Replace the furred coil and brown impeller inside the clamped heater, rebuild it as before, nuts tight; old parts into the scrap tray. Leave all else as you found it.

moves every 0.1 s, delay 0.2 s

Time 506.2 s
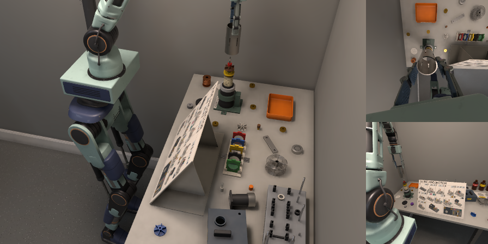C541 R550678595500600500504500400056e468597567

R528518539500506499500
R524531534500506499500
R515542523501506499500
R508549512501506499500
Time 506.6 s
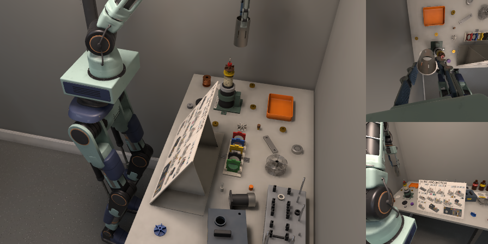C541 R562681612499600499495499400056e483608576

R503553504501506499500
R501553501500505499500
R500553499500505500500
R499552499501505500500
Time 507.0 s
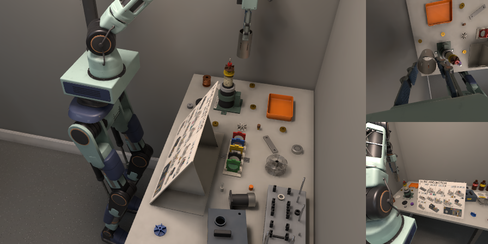C541 R567702619500600500486500401056e490615580

R499554499501505500500e514517500
R500552500500504500500e515520501
R500551500500503500500
R499546500500503499500
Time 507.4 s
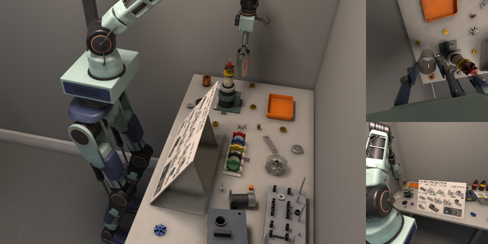C541 R567726619500600500479500402056e495622581

R499532500
R500520500500500500500
R500510500
R500505500
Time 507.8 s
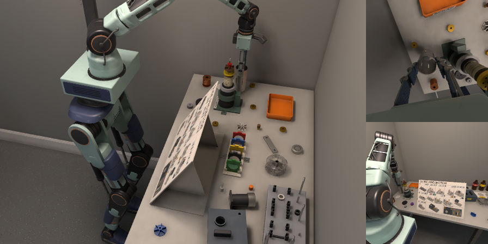C541 R567746619500600500475500403056e501630583

hold
hold
R500503500500500500514
R500502500
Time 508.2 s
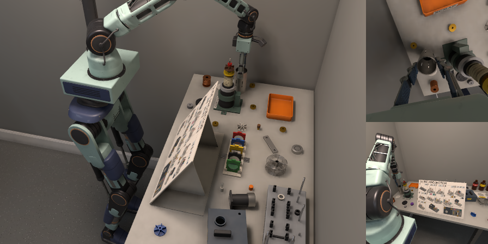C541 R567748619500600500475500403056e502632583

hold
hold
hold
hold
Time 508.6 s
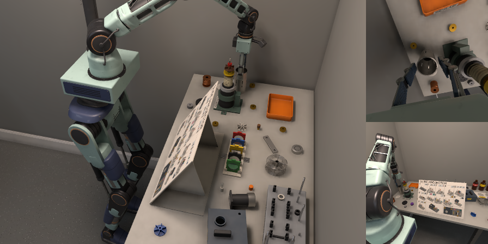C541 R567749619500600500475500403070e502632583

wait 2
R500493500
R500483500500500500462
R500469500500499500500
R500458500500497500500
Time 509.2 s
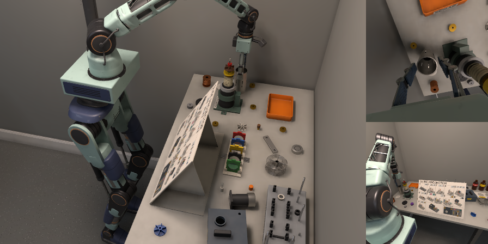C541 R567748619500600500475500403070e501631583

R500451500500494500500
R499449499500492501500
R497449496500491501500
R494451490499490500500
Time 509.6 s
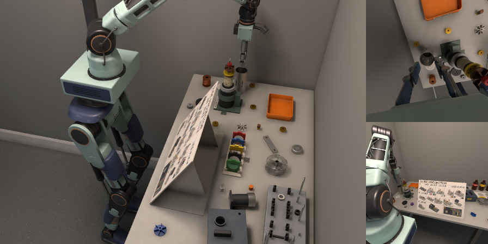C541 R567730619501600500480500402039e496623582

R486460480499489500500
R479468470500488500500
R474481461500489501500e473474473
R472493459500490501500
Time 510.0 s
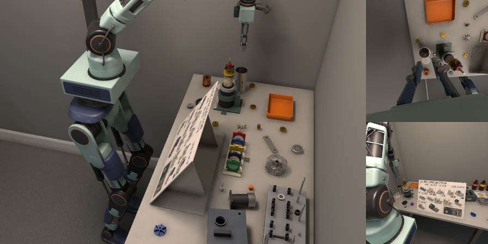C541 R563710614501600500495500400032e488613577

R475502463500491501500
R479508470500492501500
R487517481499493501500
R494524491499495501500
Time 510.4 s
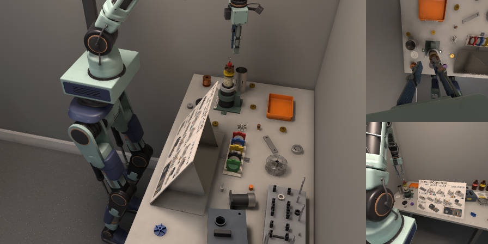C541 R552705597501600501510500401032e476603566

R499522498
R500517500500499500500
R499514500
R499512500
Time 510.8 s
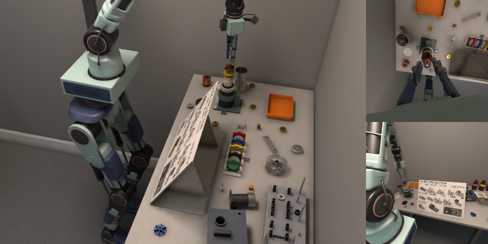C541 R548714592500600500518500402032e476603564

hold
hold
R500500500500500500468
hold
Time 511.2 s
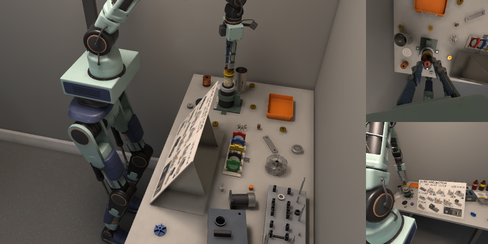C541 R548718592500600500519500402032e478604564

hold
hold
hold
hold
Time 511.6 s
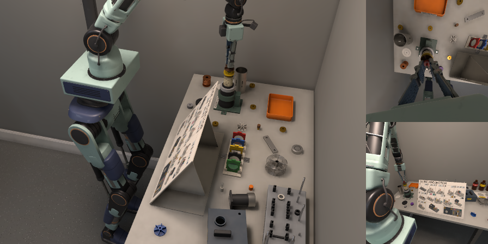C541 R548719592500600500518500402017e478604564

hold
hold
R500497501
R500494501
R500491501
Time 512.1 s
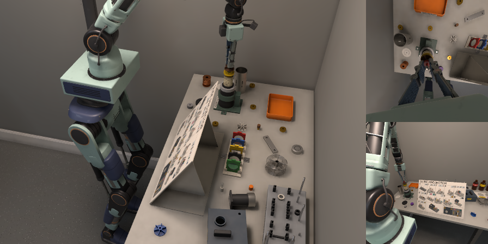C541 R548719592500600500518500402016e478604564

R500487501
R500480501500501499500
R500481501501502499500
R499475502501504500500
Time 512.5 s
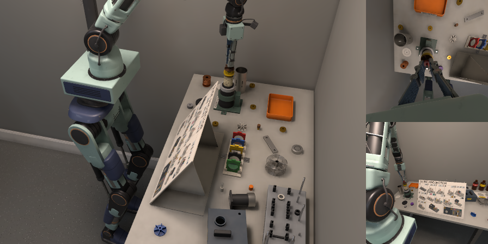C541 R548716592499600499518500402016e477603564

R495468504500505500500
R484474512500506500500
R473487519500506501500
R464495524500506501500
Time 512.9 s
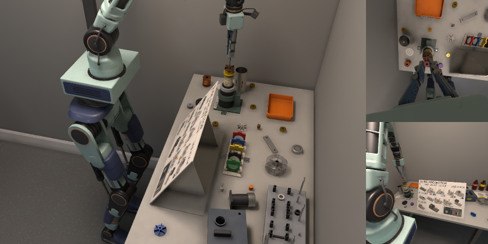C541 R547705593501600500513500401016e472600565

R459499528500507501500
R457504530500508500500
R458510530500508501500
R464521526500508501500
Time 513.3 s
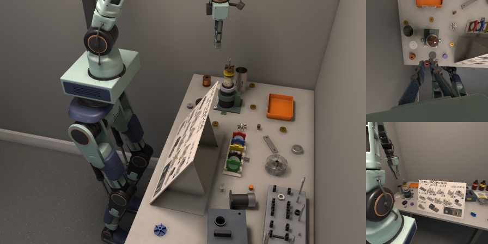C541 R533701603500600500503500400016e461594569

R471534521500509501500
R481544513501509501500
R491550507501508500500
R497552502501507500500e532516506
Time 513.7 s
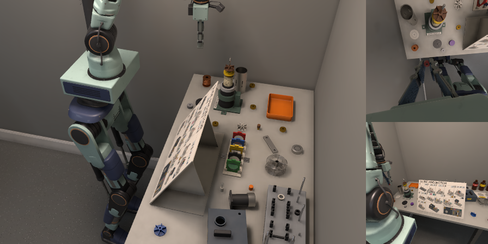C541 R517710614500600499490499400016e456592574

R499552501500507500500e534519507
R499552500500506500500e534521512
R500552500500504499500
R500553500501502499500
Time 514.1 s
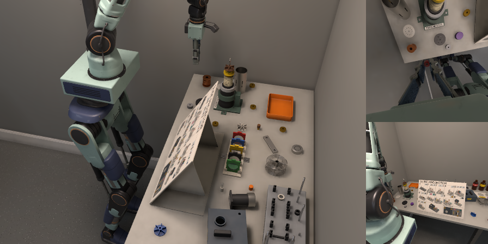C541 R514733616499600500479499402016e470599577

R500551500
R500548499
R500544500
R499533500
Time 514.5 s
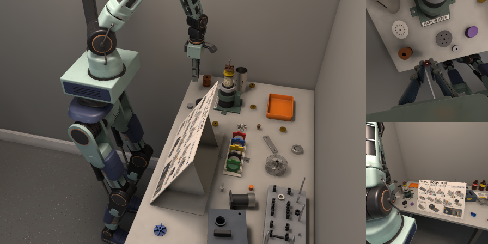C541 R514756616500600500475500403016e484610585

R500520500
R500509500
R500506500
hold
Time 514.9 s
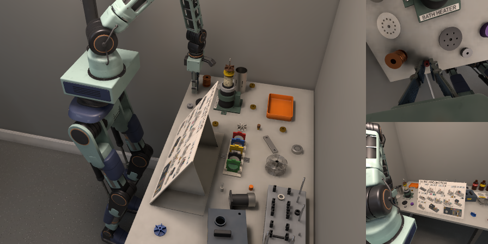C541 R514772616500600500475500403016e491620593

hold
R500503500500500500514
R500502500
hold
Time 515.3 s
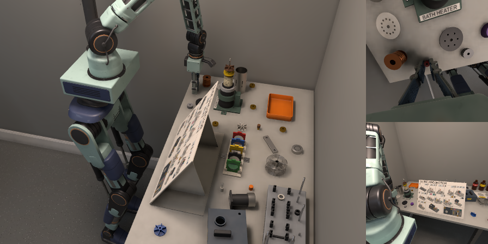C541 R514772616500600500475500403016e491620593

hold
hold
hold
hold
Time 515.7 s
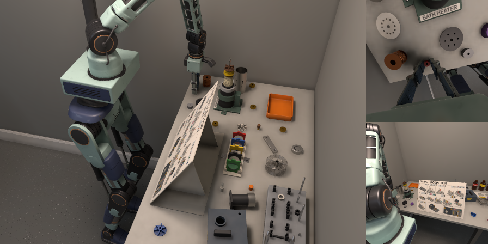C541 R514771616500600500475500403028e491620593

R500494499
R500485500
R500469500
R500456500500500500526
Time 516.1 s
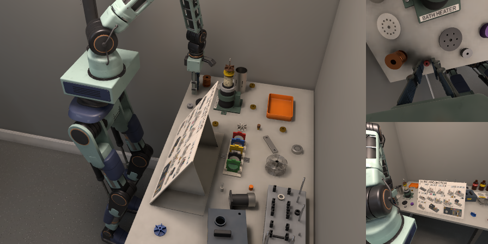C541 R514770616500600500475500403030e491620593

R500450500
R500447500500499501500e471471474
R500446500500497501500e470473475
R500447499500494500500e469476480
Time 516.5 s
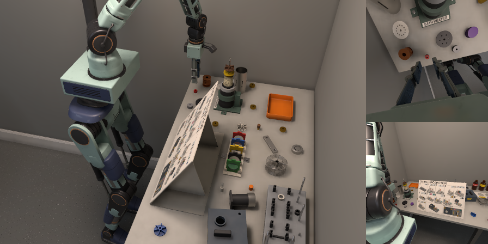C541 R514751616501600500475500403042e482608585

R500447500500493500500
R501446499500493501500
R506447497500492501500
R512450492499491501500
